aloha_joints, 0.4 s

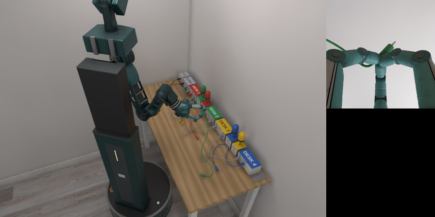R joints 110 15 137 11 -112 -54, 42 -457 403, 41 -86 -29, 55 -2 83, 0, tips 0 -10 137, 4 3 134, -9 5 138. Torso joints 759. Base. Camera -925 -587 1287, 70 26 -67, 32 -95 -4
[1.919, 0.266, 2.396, 0.200, -1.963, -0.949, 0.00, 0.000, -0.010, 0.137, 0.004, 0.003, 0.134, -0.009, 0.005, 0.138, 0.759, 0.000, 0.000, 0.000]

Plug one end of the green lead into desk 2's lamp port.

[1.703, 0.081, 2.329, 0.191, -1.926, -0.537, 0.14, 0.000, 0.013, 0.117, -0.018, -0.011, 0.107, 0.019, -0.011, 0.105, 0.759, 0.000, 0.000, 0.000]
